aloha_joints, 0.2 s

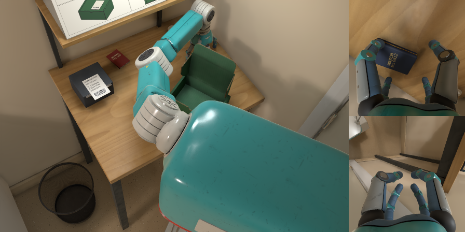R joints 0 28 -47 111 31 -43 28, 306 -56 782, 35 65 -67, 85 9 52, 28, tips 0 -21 123, 21 0 123, 0 21 123, -21 0 123. L joints 49 34 -26 57 53 -92 -20, 571 343 888, 2 -10 -99, -84 54 -7, 112, tips 0 63 124, 64 0 123, 0 -63 124, -63 0 123. Torso joints 523. Base. Camera -366 101 2031, 47 16 -87, 42 -91 6
[0.851, 0.595, -0.455, 0.989, 0.918, -1.602, -0.342, 0.89, 0.000, 0.063, 0.124, 0.064, 0.000, 0.123, 0.000, -0.063, 0.124, -0.063, 0.000, 0.123, 0.006, 0.493, -0.819, 1.937, 0.546, -0.753, 0.492, 0.22, 0.000, -0.021, 0.123, 0.021, 0.000, 0.123, 0.000, 0.021, 0.123, -0.021, 0.000, 0.123, 0.523, 0.000, 0.000, 0.000]

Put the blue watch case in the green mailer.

[0.850, 0.582, -0.463, 0.957, 0.911, -1.582, -0.350, 0.90, 0.000, 0.063, 0.123, 0.064, 0.000, 0.123, 0.000, -0.063, 0.124, -0.063, 0.000, 0.124, 0.008, 0.493, -0.819, 1.936, 0.547, -0.753, 0.492, 0.22, 0.000, -0.021, 0.123, 0.021, 0.000, 0.123, 0.000, 0.021, 0.123, -0.021, 0.000, 0.123, 0.523, 0.000, 0.000, 0.000]
